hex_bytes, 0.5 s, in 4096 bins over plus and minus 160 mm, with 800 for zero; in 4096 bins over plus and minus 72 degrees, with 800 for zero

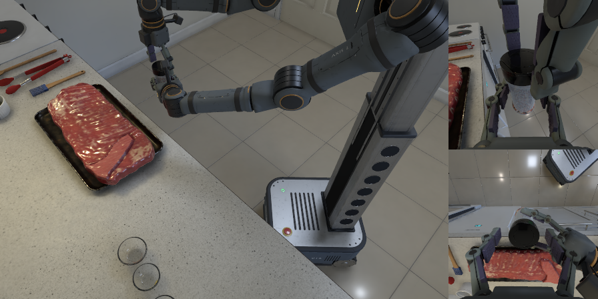R -209 668 890, -1 100 0, 66 1 -75, 86. L -210 726 887, -33 34 88, 94 0 35, 50. Camera 817, 0 78 63, 100 0 0

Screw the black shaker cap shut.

8377A372C8047C680F31E8008008008008008009F1
